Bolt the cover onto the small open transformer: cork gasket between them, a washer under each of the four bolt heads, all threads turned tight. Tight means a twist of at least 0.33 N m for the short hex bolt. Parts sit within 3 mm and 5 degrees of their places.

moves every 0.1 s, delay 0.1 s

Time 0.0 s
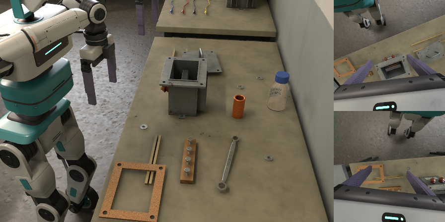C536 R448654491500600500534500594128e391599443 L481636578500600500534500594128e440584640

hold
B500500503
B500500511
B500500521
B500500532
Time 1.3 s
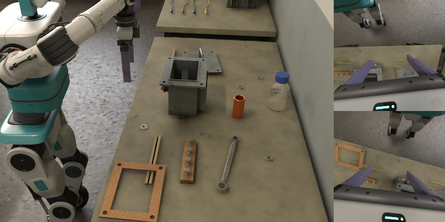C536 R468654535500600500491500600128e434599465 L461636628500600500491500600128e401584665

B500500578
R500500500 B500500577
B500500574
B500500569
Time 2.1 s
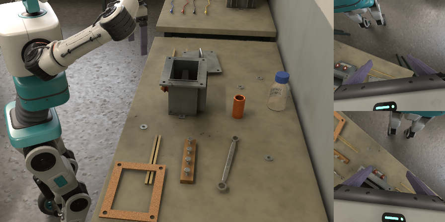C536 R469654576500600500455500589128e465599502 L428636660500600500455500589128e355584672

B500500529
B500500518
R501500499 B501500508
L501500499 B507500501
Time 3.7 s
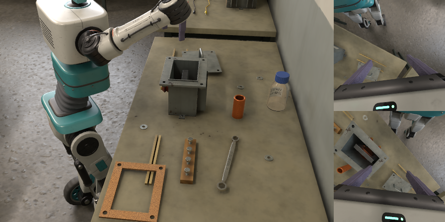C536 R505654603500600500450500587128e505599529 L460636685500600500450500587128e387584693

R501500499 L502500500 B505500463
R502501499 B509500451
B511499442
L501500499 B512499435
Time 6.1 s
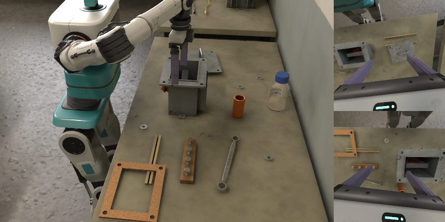C536 R509662524500600500533500595109e461605467 L524636631500600500510500599128e469584681

R489524454500521500460e470517471
R489524454500521501466e470520473
R489525454499521501500e471521476
R490525453499521500500e470522479
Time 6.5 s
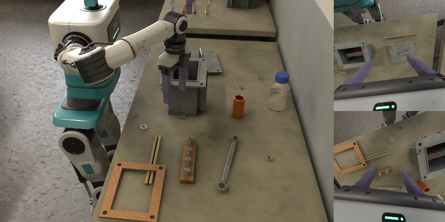C536 R504673504500600501561500579084e448613455 L524636631500600500510500599128e469584681

R490525454499521500500e469523481
R489524454500522500500e470523485
R490524454500522500500
R490524454499521500500
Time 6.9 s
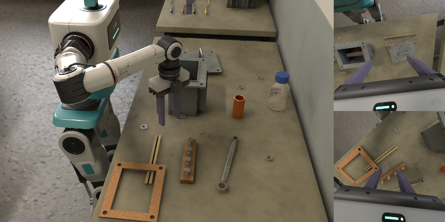C536 R500684484500600501584499555055e434624447 L524636631500600500510500599128e469584681

R490525453499521501500
R490525453499521501500
R490524454499521500500
R490524454499521499500
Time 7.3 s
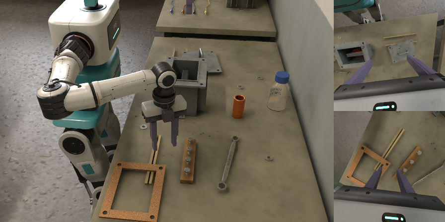C536 R495695463500600500597500526055e423633444 L524636631500600500510500599128e469584681

R490525455500521500500
R491526460500519500500
R493526467499517500500
R495523478499513500500
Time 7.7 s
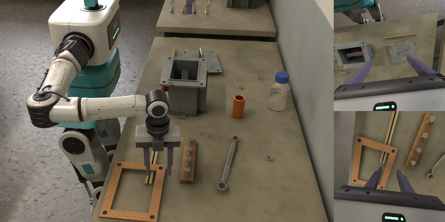C536 R491708444500600501600500494055e416638444 L524636631500600500510500599128e469584681

R497517488499509500500
R499508495
R500502499
hold
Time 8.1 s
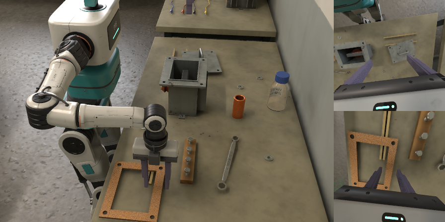C536 R491711442500600500599500488055e416638444 L524636631500600500510500599128e469584681

R500500501500500500500
R500501501
R500509501501500500500
R500516501502500500500
R501517500503500499500
R501515500503500499500
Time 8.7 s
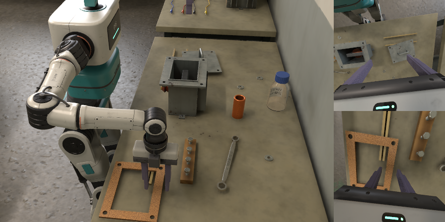C536 R491715443500600502599500488055e416638444 L524636631500600500510500599128e469584681

R500511500
R500508501
R500505500
R500504500
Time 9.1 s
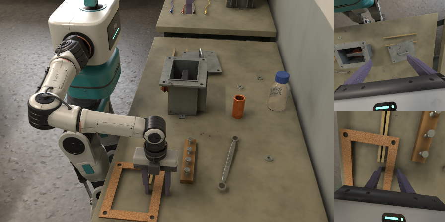C536 R491720443501600504599500488055e417638444 L524636631500600500510500599128e469584681

hold
hold
hold
R500498500
R499493500
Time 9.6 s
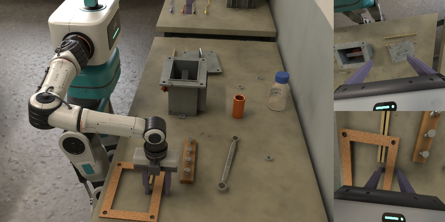C536 R491720443500600504599500488055e417638444 L524636632500600500510500599128e469584681

R500493500
hold
hold
hold
R500500500500500500460
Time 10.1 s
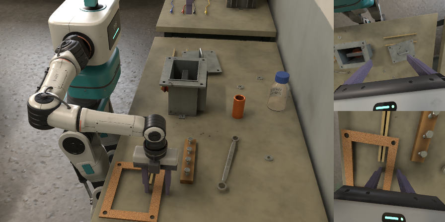C536 R491718443501600504599500488055e416638444 L524636631500600500510500599128e469584681

R500500500500500500460
R500500500500500500460
hold
R500500500500500500467
hold
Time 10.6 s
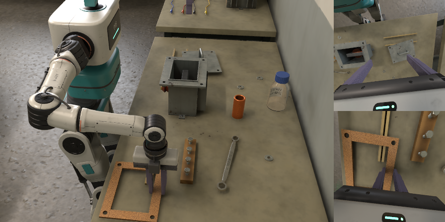C536 R491718443501600504599500488028e417638444 L524636631500600500510500599128e469584681

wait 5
R500486501
R501472504
R504463513
R508460524
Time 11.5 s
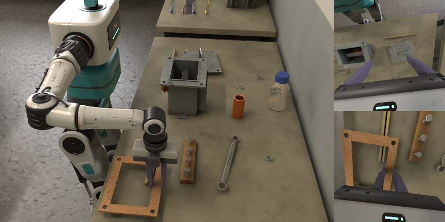C536 R492708445501600504599499488028e416638444 L524636631500600500510500599128e469584681

R512463534
R514470540
R515473543
R515474544500500500500e526481504
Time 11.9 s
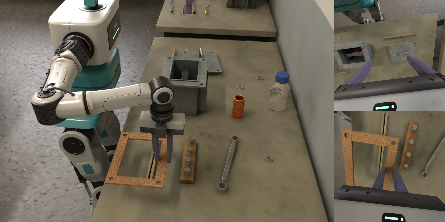C536 R497694462501600504599500488028e424633444 L524636631500600500510500599128e469584681

R515474544
R515473543500500500500
R514473544
R514473544
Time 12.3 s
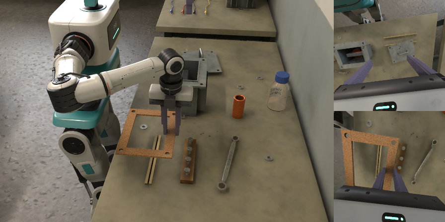C536 R504682481501600503599500488028e436624448 L524636631500600500510500599128e469584681

R515474543500500500500e531475515
R516475544
R516479546500500500500
R516484547
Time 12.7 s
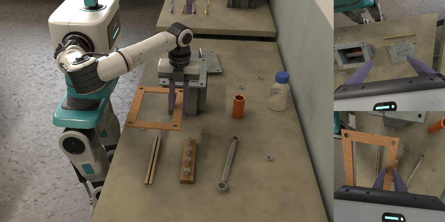C536 R511671501500600502599500488028e450614455 L524636631500600500510500599128e469583681

R517491548500499500500
R517496549e533483530
R517498550500500500500
R517498550
